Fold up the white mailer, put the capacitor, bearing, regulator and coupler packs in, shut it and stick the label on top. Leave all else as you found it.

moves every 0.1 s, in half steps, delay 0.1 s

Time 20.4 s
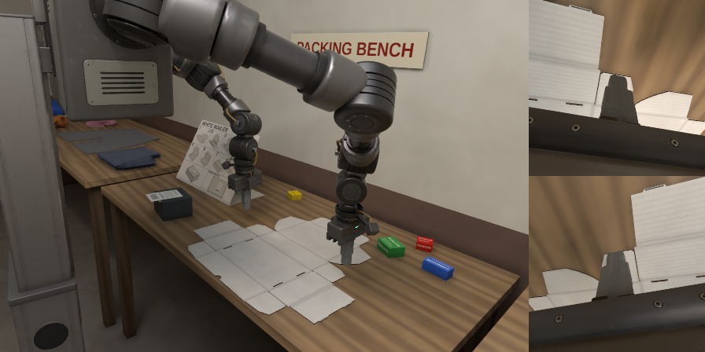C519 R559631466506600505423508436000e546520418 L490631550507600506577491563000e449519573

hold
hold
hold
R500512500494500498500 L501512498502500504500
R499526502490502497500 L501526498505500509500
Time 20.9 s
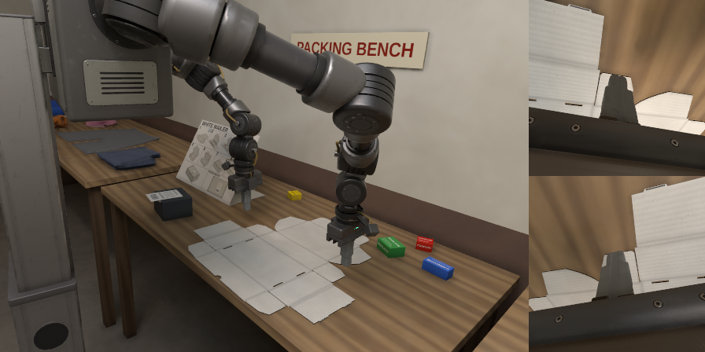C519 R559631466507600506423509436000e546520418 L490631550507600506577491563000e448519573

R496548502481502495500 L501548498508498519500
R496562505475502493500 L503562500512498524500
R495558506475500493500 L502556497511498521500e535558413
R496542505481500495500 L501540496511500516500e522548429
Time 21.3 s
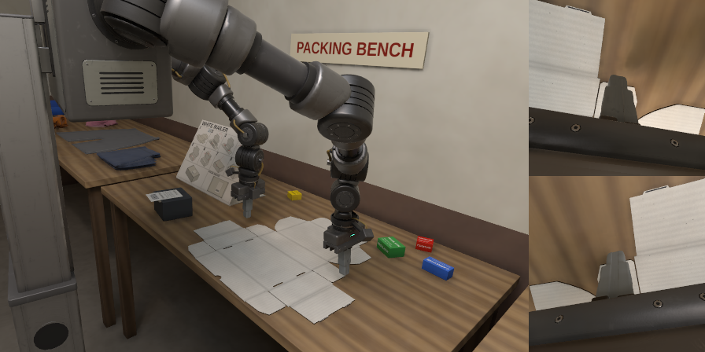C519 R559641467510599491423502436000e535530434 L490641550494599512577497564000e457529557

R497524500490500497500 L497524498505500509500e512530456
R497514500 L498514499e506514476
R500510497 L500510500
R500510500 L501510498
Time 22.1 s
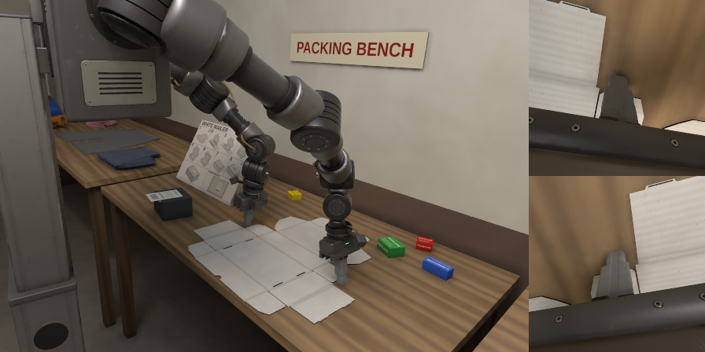C519 R558646467512598485423500436000e529534440 L490646549488598515577499564000e458534550

R494502508 L507504491
R490502513 L510502487
R489502514 L512502484
R490502513 L510502487
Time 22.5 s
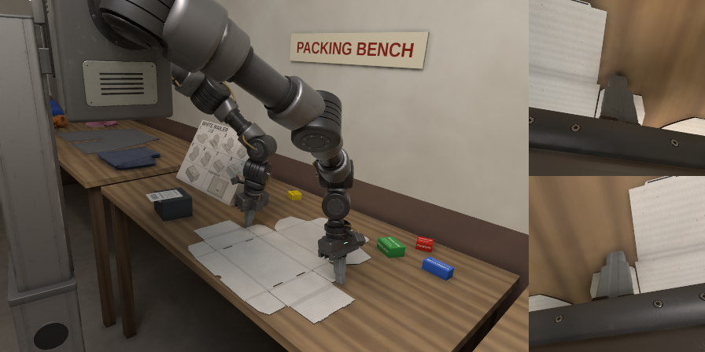C519 R557646468512598485423500436000e529534441 L491646548487598516577500564000e459534549

R489500511 L510502487
L510500487
R490496513 L510498487
R492494514 L510494487
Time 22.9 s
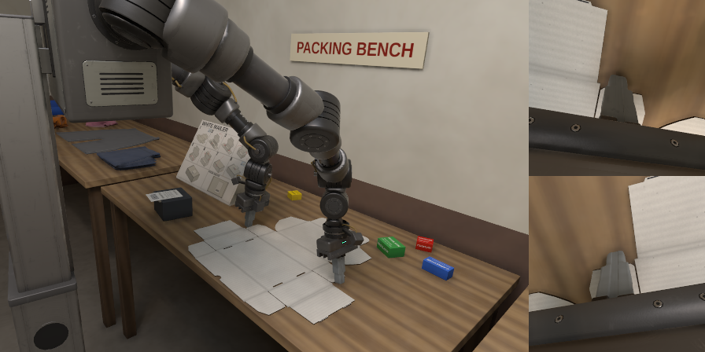C519 R557646468513598483423500437000e529534441 L491646548487598516577500564000e460534548

R492490514 L510490487
R489486514502498501500 L509484489497500498500
R489480514500498500500 L510480487500500500500
R488476516494500495500 L511476486508500506500
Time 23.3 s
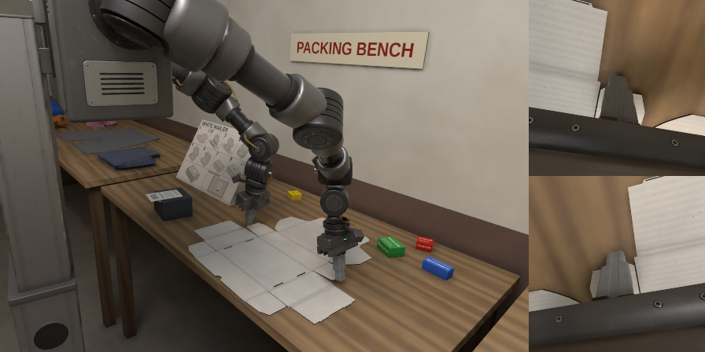C519 R557644468514597482423500436000e530533441 L491644548486598517577500564000e460533549

R488478516489500491500 L511476486511500509500
R494494508497500498500 L506490492503500502500
R500512500509498507500 L499510502491500493500
R505524494519500515500 L494526508481500485500
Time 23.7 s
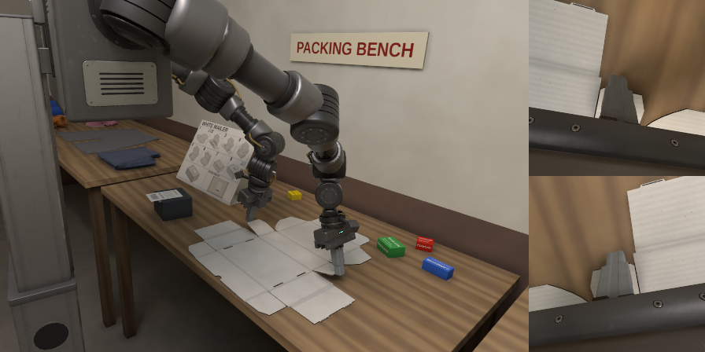C519 R557641468517596479423500436000e529531443 L492641548483596521577500564000e462532546

R506526492522500517500 L493528509479500481500
R505520494521500516500 L494522505481500482500
R501516498519500515500 L497514500482500484500
R495508506513500510500 L505506494487500490500
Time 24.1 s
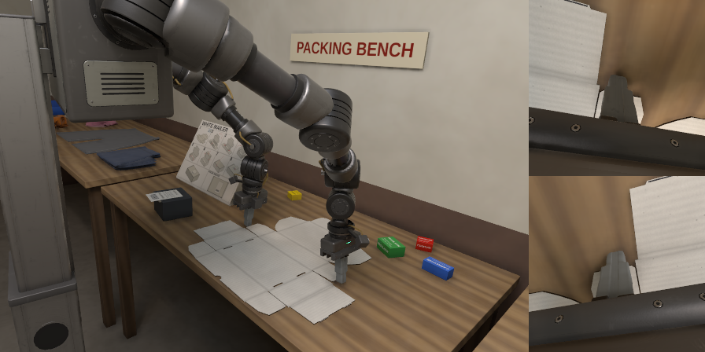C519 R558646468506600493423500436000e533533435 L491646549495600508577499564000e454533558

R493500509508500506500 L507500491492500494500
R491492511505500504500 L509494489495500496500
R491486511505500504500 L510486487495500496500
R489478514506500505500 L511476486494502495500
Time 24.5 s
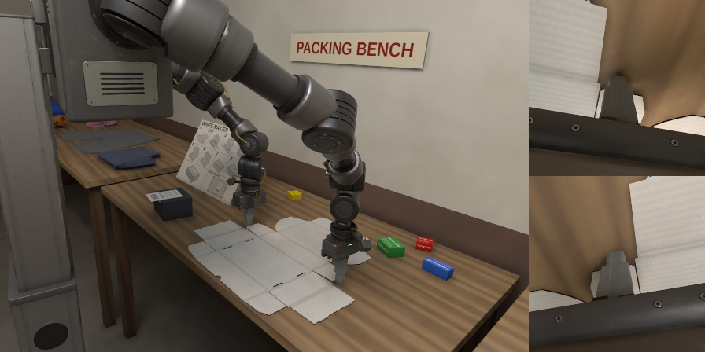C519 R557645468503600496423500437000e535532432 L491645548497600504577500564000e452532560

R487474517508500506500 L512472484492502494500
R488480516508498506500 L511480486492500494500
hold
L509498489
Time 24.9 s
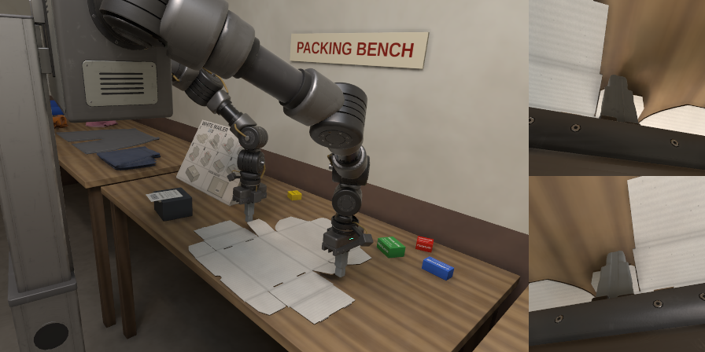C519 R557641469501600499423500436000e538529429 L492641547500600501577499564000e451530564

L509500489
hold
R489500511 L510498487
R485490516505500504500 L513488483494500495500e504488505
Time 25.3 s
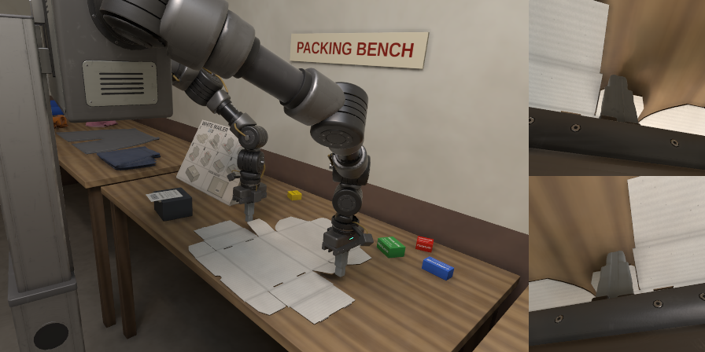C519 R557641469501600499423500436000e538529429 L492641547499600501577500564000e451530564

R479478524509500507500 L520476475492500491500
R468468538517500508500 L532466462489500484500
R458466551524500506500 L542464449490500477500
R452474559526500500500 L549474440496500476500
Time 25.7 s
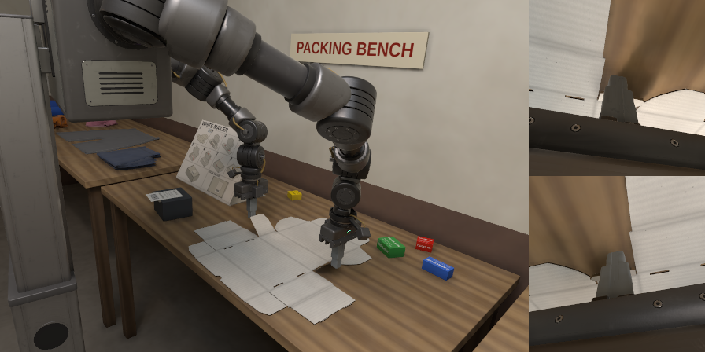C519 R552635475498600508423504437000e542525424 L497635541509600497577496564000e450526567

R452486559522502494500 L551486438502498478500
R449506559516502492500 L549504437505498484500
R453522557509502495500 L545522442506498489500
R459536549504500495500 L540538452
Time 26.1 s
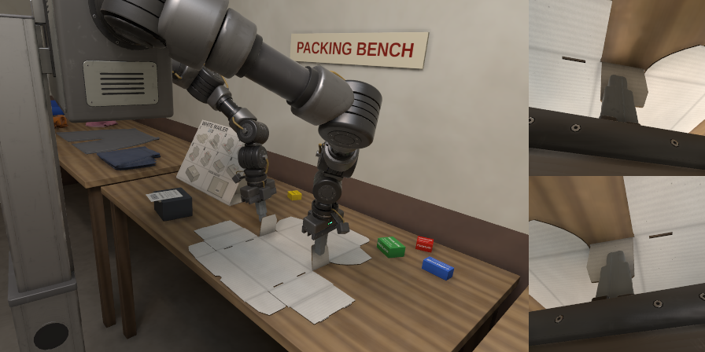C519 R543634485502598519422514439000e541527422 L506634531519598499575486565000e452528564

R471542538 L530544465e523528442
R481540521 L518538481e513524457
R490530513 L510528487e506516472
R495518504 L504518495e501510486
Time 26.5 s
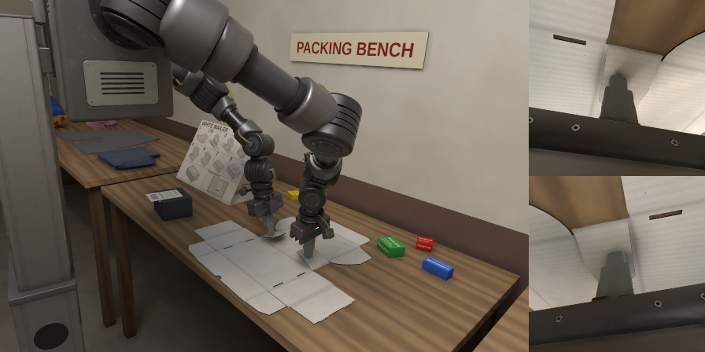C519 R537643492503598520423515439000e534535431 L511643524521598500575485565000e457534551

R499508502 L500508497
R504494495502500501500 L496494502500500497500
R509478489 L493478509
R516454479503500502500 L487454520497500498500
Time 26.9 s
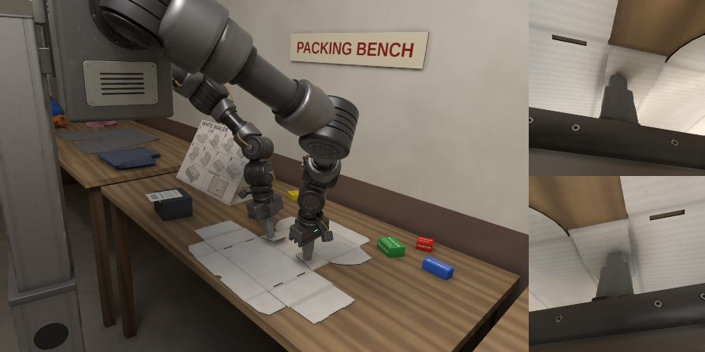C519 R538643492503598521422515439000e534535431 L511643524522598500574484565000e457535551

R522436472505500504500 L476438527494500498500
R525432458504500505500 L463432535494502498500
R526440444501500508500 L449440536493502499500e459454579
R519464423495498509500 L427464535492502507500e455464568
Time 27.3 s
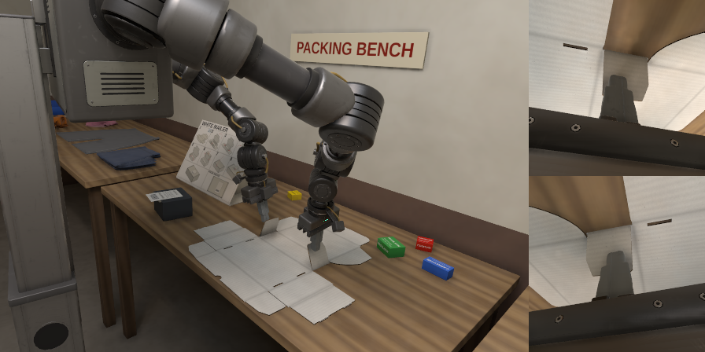C519 R542630485500597523422514439000e542528420 L505630530523597496575485565000e452528564

R508490408489498507500 L411490527495502514500
R485510405483498502500 L402512505501502516500
R465522407480500497500 L402522482507500518500
R449528410479500491500e498508476 L400528468512500520500
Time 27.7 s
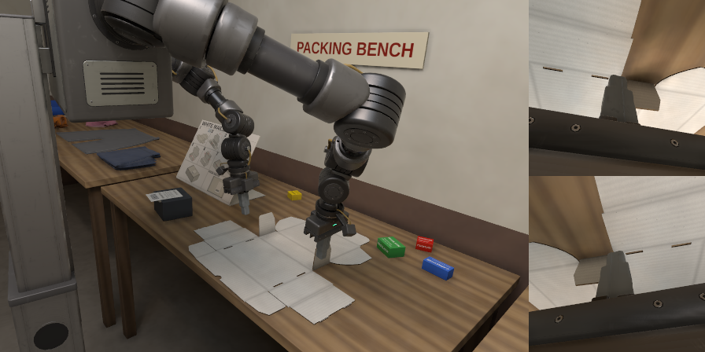C519 R542629467497599515422507437000e546523408 L487629533515599494576492564000e443524575

R444528409479500488500 L401528464515500519500e515526471
R441530409477500490500 L401528461517500521500e519530462
R442530412477500490500 L402528460517500521500e519538456
R443530410477500490500 L401530461517500521500e516546449
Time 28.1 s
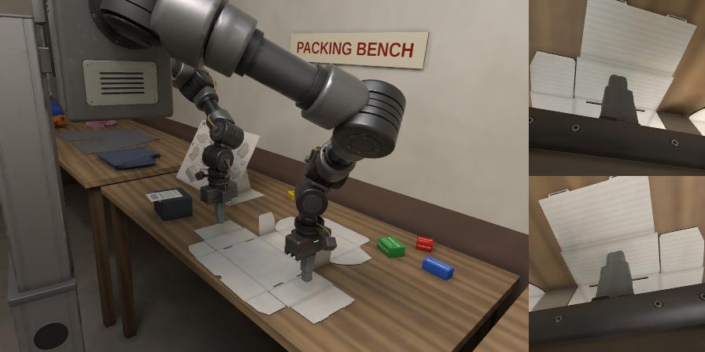C519 R531635448504600500422503437000e545526403 L467635526501600505577496564000e445529571

R445528417479500488500 L406530465515500519500e514546450
R456530436483500492500 L428532469512500514500e508542453
R467534457489500494500 L450534476507500511500
R485532481492500497500 L477532490504500505500
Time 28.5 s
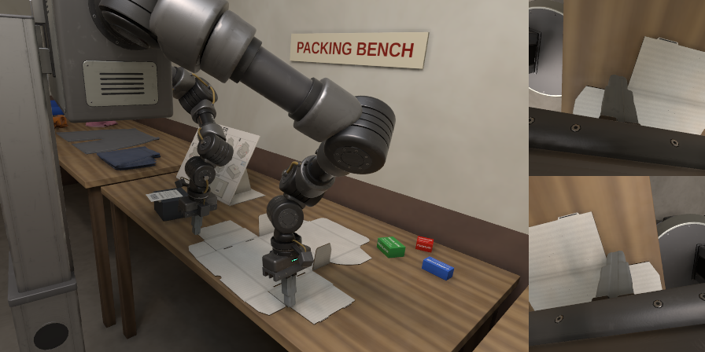C519 R520642432511598486423500437000e541534403 L449642518489598514577499564000e447540559

R494528495 L495526496
R496520505 L504520495
R494512508 L506512492
R493506509 L507506491
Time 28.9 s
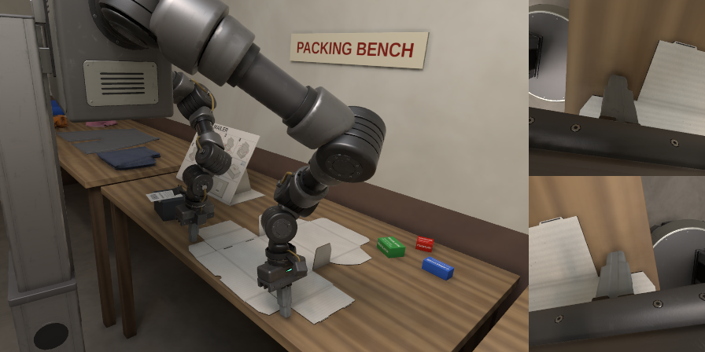C519 R519646432512598484423499436000e539537405 L449646517488598515577500564000e446542557

R493502509 L510502487
R491500511 L510502487
R491500511 L511502486
R493500509 L511502489
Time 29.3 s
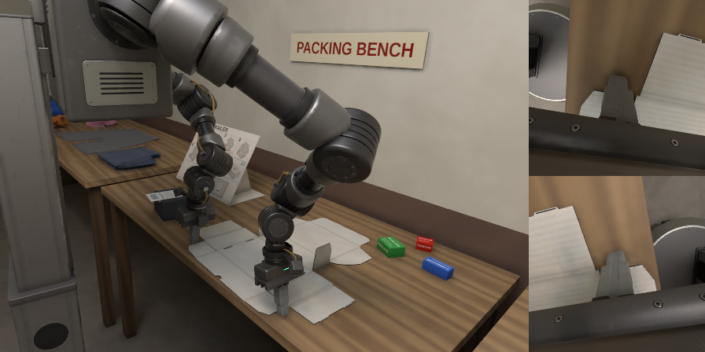C519 R517646434512598484423499436000e538538407 L450646516488598515577500564000e447543555

R493500509 L513502487
R494500508 L511502489
R491500511 L511500486
R490498513
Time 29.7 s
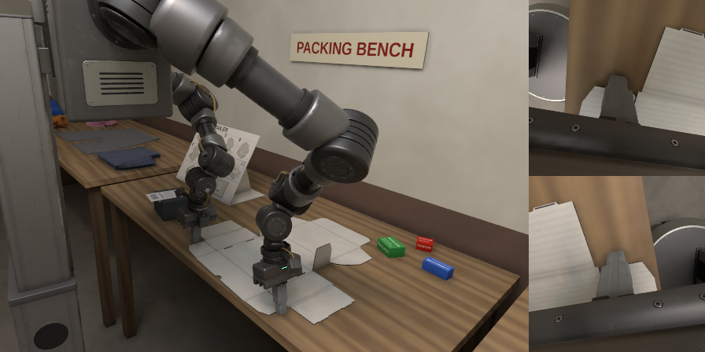C519 R517646435513598484423500437000e538538408 L451646515487598516577500564000e448543553

R490496513 L510496487
R490492513 L510494487
R490488513 L510488487
R490484513503500502500 L510484487498500499500
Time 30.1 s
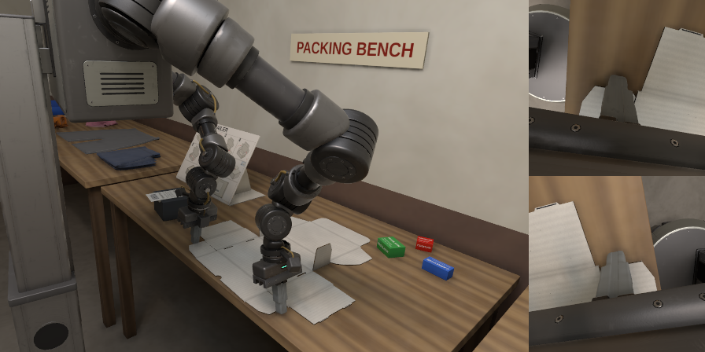C519 R517645435513598483423499437000e538538409 L451646515487598516577500564000e449543553

R489480514500500500500 L511478486502500501500
R488476516494500495500 L512474484508500506500e533486467
R489478514491500493500 L511476486509500507500e542482459
R494494508498500499500 L506494492500500500500
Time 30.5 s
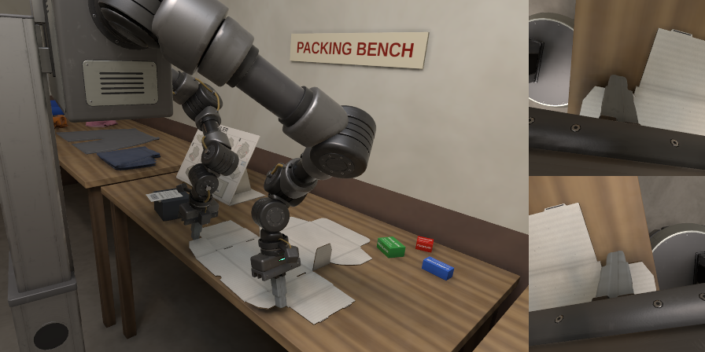C519 R516641435518596477423499437000e537538415 L451641514481596523577500563000e455541547

R501512498511500509500 L499512502489500491500
R505522494521500516500 L495522506481498482500
R506524492522500517500 L494524508478500480500
R505520494521500516500 L495520506479500484500
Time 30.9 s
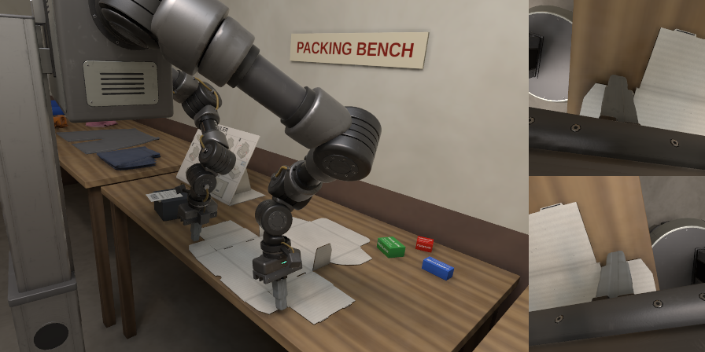C519 R517644434510599486423499437000e539537405 L451644515490599513577499564000e449541556

R501514498517500513500 L499514502483500487500
R495506506513500510500 L505506494489500491500
R491500511 L507500491492500494500
R491492511505500504500 L509494489495500496500
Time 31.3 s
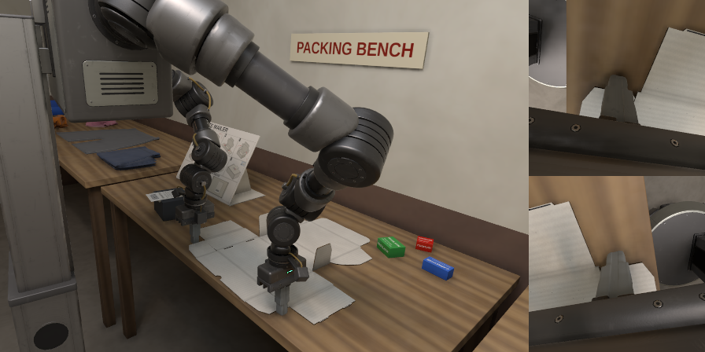C519 R517646435504600495423499437000e540536397 L451646515496600505577500563000e443541562

R490484513506500505500 L509486489495500496500
R489476514508500506500 L511476486492500494500
R487474517508498506500e511482493 L512472484491500493500
R488482516506498505500e507486498 L512480484
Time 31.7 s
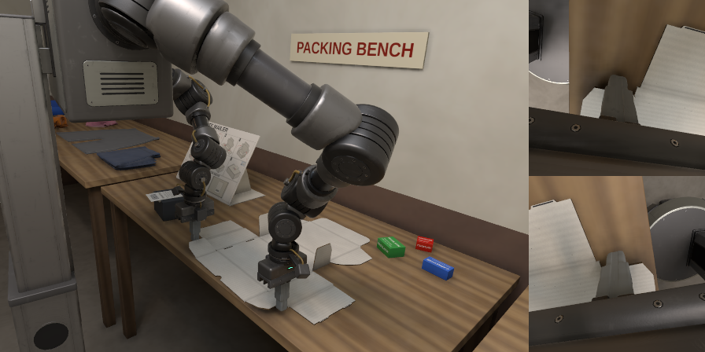C519 R517643435502600497422500437000e541535395 L451643514498600503577500563000e442540564

R490492513505500504500e503494500 L510492487495498496500
R491500511 L509498489
hold
hold
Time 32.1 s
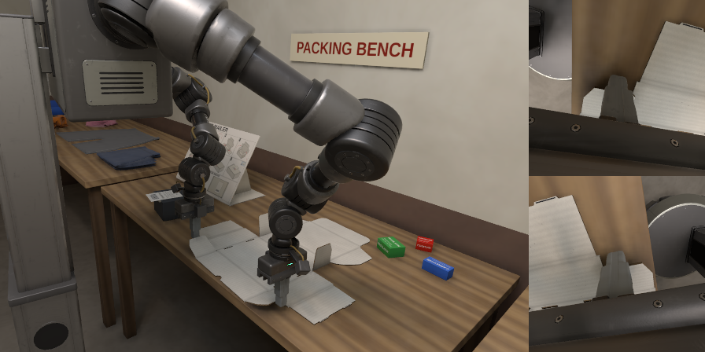C519 R516641436501600498423500437000e542532395 L452641514499600502577500564000e442539565

R488490516506500505500 L514488485494500495500
R482478524509498507500 L520476478491500493500
R469466537514498511500 L531466463487500487500e507482511
R459464549516500515500 L542464449484500485500
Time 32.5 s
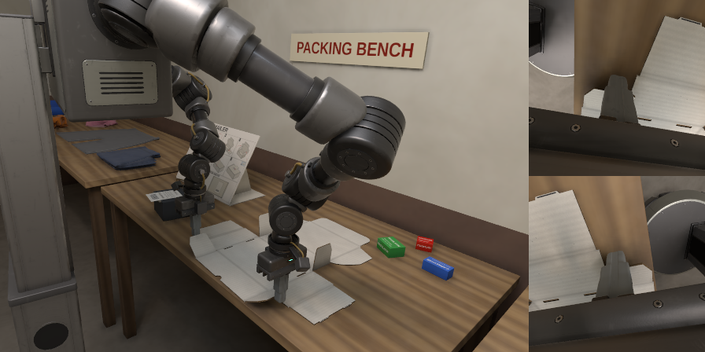C519 R515638437499600501423500436000e542531394 L453638512501600499577500563000e442537567

R452474559515500514500 L549472440484500488500
R452484562511500509500 L552484439489500491500
R449504562 L549504440
R453522557e481530564 L545522442
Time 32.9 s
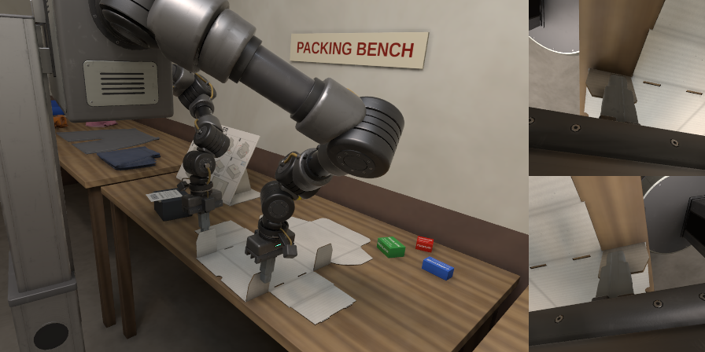C519 R504634451491599510423500436000e542533399 L464634499509599490577499563000e447537562

R460536548 L538536451
R470542535 L530542465e516522454
R480538522 L519540479e507518468
R487530513 L510530487
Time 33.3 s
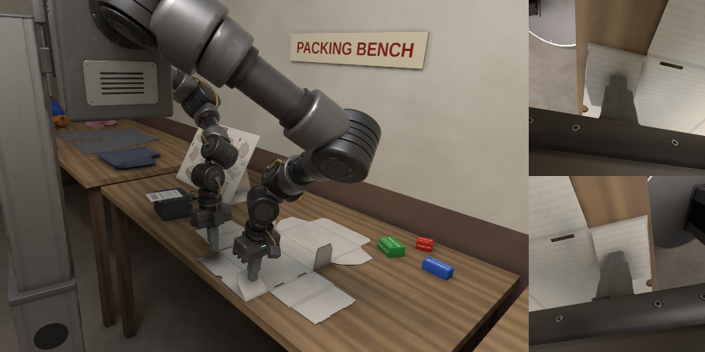C519 R497641458491599510423500436000e537540409 L470642491509599490577499563000e451542552

R495518506 L505518494
R499510502 L501510498
R504496495502500501500 L498494503498500499500
R507478491 L493478509
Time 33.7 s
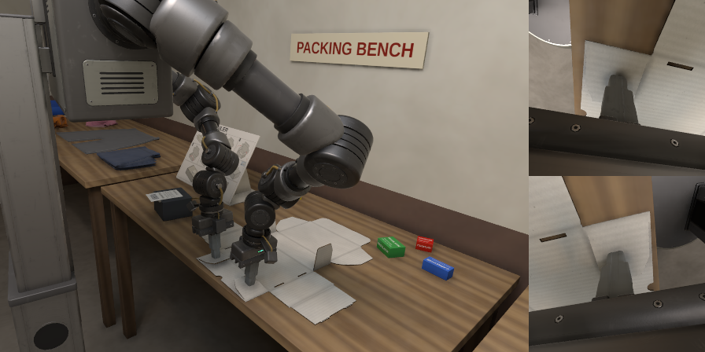C519 R497643459491599511423500436000e536541409 L471644491509599490577499563000e450543551

R516454482503500502500 L485454519497498498500
R524436473505500504500 L478436528495500496500
R540432465505500504500 L473432545495500496500e479454572
R553438460505500504500 L472440562495500496500e470450578
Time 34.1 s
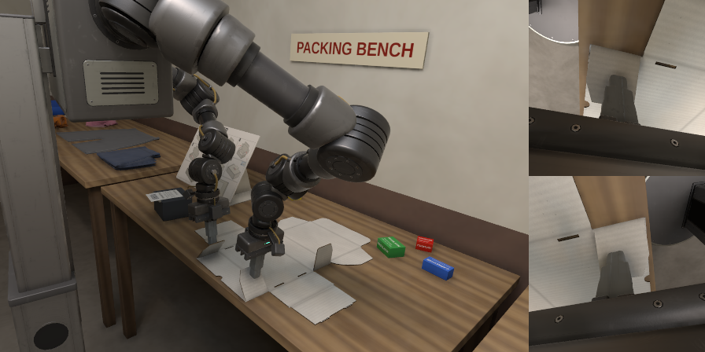C519 R502632454489598513423500436000e542533400 L467632496512598487577499564000e448536562

R575464459499500502500 L472466582500500500500
R591492457494500498500e519456459 L474490599504500505500
R603516458489500491500 L478514610510500510500
R605528460484500485500 L481528612517500513500
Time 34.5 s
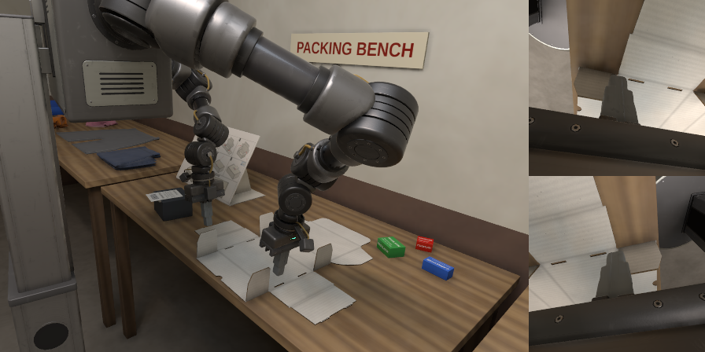C519 R519629445491599511423500436000e546524391 L462629515509599489577500564000e439529575

R605532460478500483500 L481534609522500517500
R605534460476500482500 L483534611524500518500e506486505
R605534460476500479500 L484534609522500520500
R601536462478500480500 L484534606522500520500
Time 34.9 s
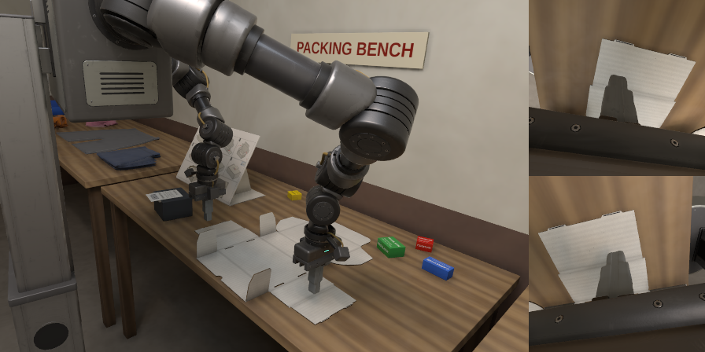C519 R541636437503600495423499436000e546524396 L458636538497600504577500564000e438526577

R583536471481500482500e494512544 L487536586519500515500
R556538480486500489500 L491538561514500511500
R527534491492500494500 L497534530508500506500e494530485
R507528498 L499528507e489530489
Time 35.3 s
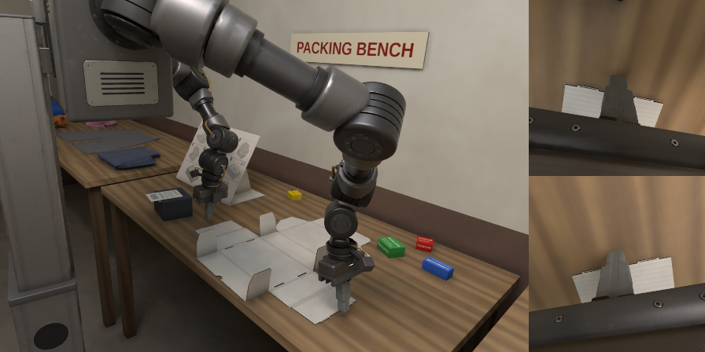C519 R554643433511598485423499437000e544528403 L456643551488598514577500564000e439530575

R496520505 L501520496e493522489
R494514508 L506512492
R493506509 L507506491
R491502511 L509502489
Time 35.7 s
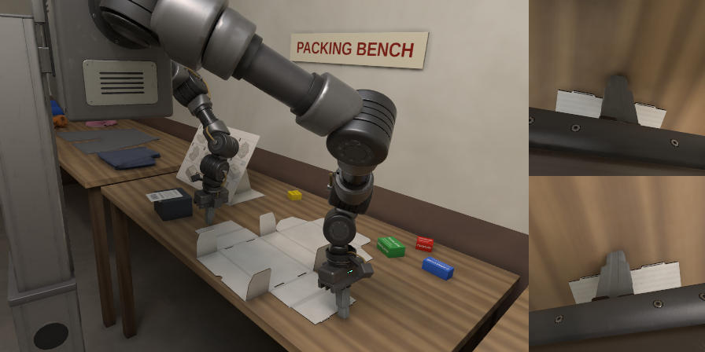C519 R553646434511598485423499437000e543530405 L457646550488598515577500564000e438533573

R491500511 L510502487
R490502510 L510502487
R491502508 L511502486
R493500509 L511502486
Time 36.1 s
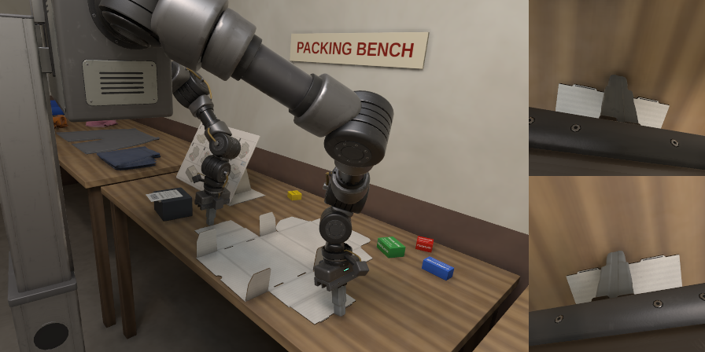C519 R551646436512598485423499437000e542531406 L458646549488598515577500564000e439533572

R494500508 L511502489
R491498511 L513500487
hold
R492496514 L510496487
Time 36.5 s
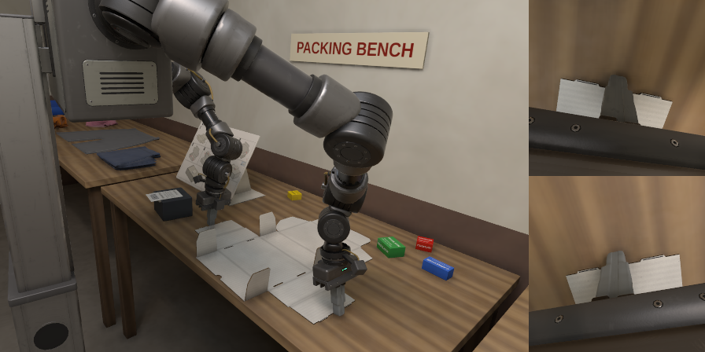C519 R551646436513598483422499437000e542531407 L458646548487598516577500563000e441534570

R492492514 L510494487
R492490514 L511490489
R490486513502498501500 L511484489500500497500
R490482513500498500500 L511478489501500498500
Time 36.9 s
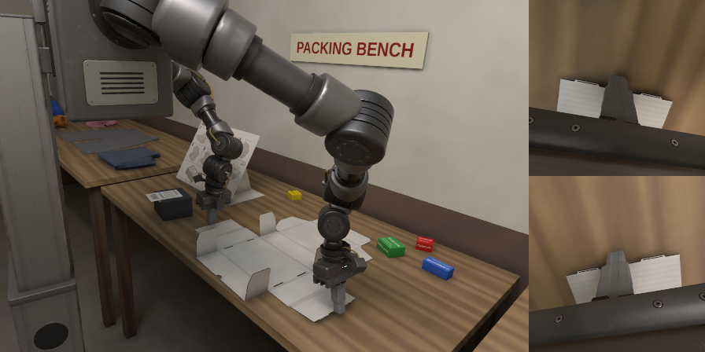C519 R551645436513598483422499437000e543530407 L458645548487598516577500564000e441534570

R488476516494500495500 L512474484506500505500
R487472517487500487500 L513472483513500513500
R484468521479500481500 L516468479521500519500e571492434
R486470522478498483500 L518468481522500517500e573492425
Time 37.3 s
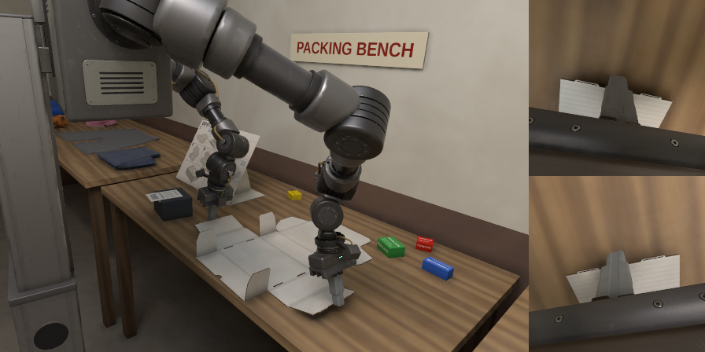C519 R550638437523593472422500437000e542529415 L459639547477593528577500563000e450532563

R492492514492498494500 L513488487509500505500e530496468
R499516504511500509500 L504514498490500490500
R502532497524500518500 L496532505475500480500
R505532494527500524500 L495534506470500477500e426504576
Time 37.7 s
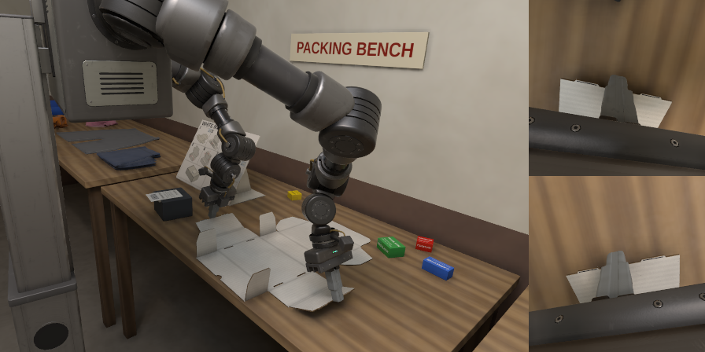C519 R550639437524593471423500437000e541530418 L459639547477593529577499563000e453532560

R508530493529500525500 L494530508472500478500
R508526493527500521500 L494524508476500479500
R505520494522500517500 L495520506479500481500
R501514498517500513500 L497514500484500485500
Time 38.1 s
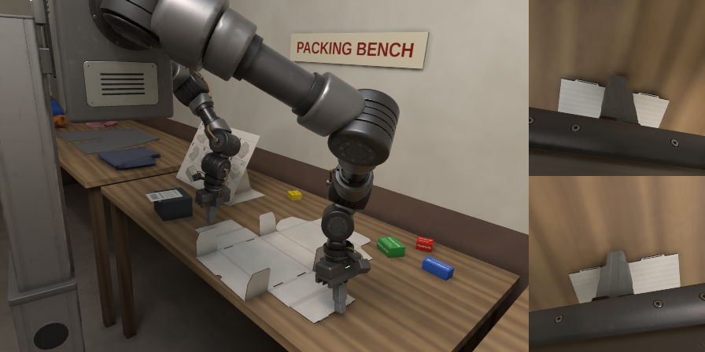C519 R551645436509599488423499437000e543529404 L458645549491599512577500563000e439532573

R496508505511500509500 L504508495487500490500
R493502509508500503500e501496496 L509502492492498494500
R491494511506500502500 L510494490495500496500
R490486513505500504500 L509484489495500496500
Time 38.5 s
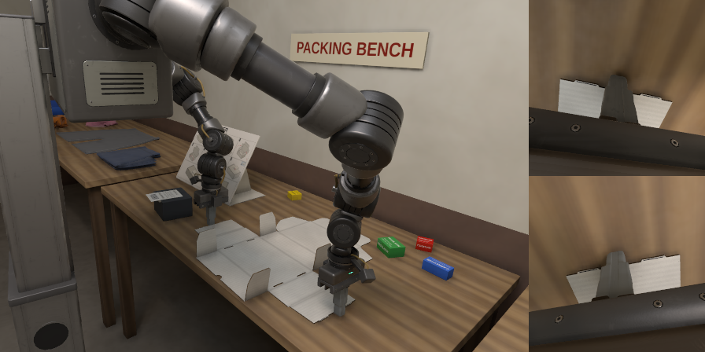C519 R551646436504600495423500437000e543530400 L459646548497600505577500564000e432532578

R489478514508500506500 L511476486494500495500
R487472517509498507500 L512472484491500493500
R488480516 L512480484
hold
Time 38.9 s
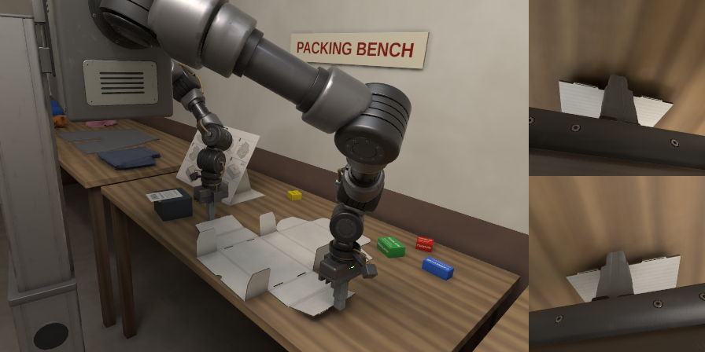C519 R550641437501600498423500436000e545526396 L459641547499600502577499564000e430529581

hold
hold
R489494514508500509500 L510492487491500493500
R488486516515500514500 L511484486484500488500
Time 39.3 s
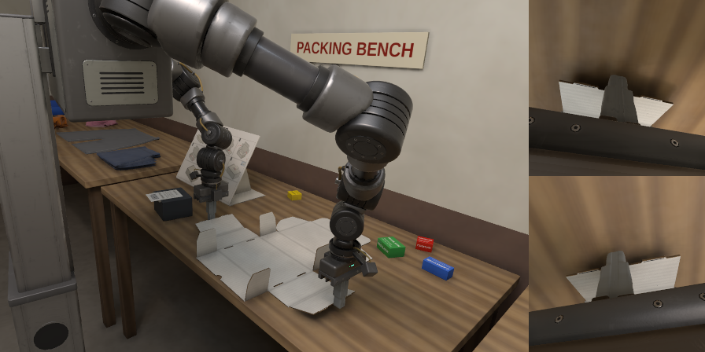C519 R550641437500600499423499437000e545526396 L459641547500600500577500563000e429529582

R484476521524500518500 L513476483478500483500
R482468524527500521500 L516468479474500478500
R478456528530498523500 L522456474471500475500
R474448533532498525500 L527446468468500475500e446478531
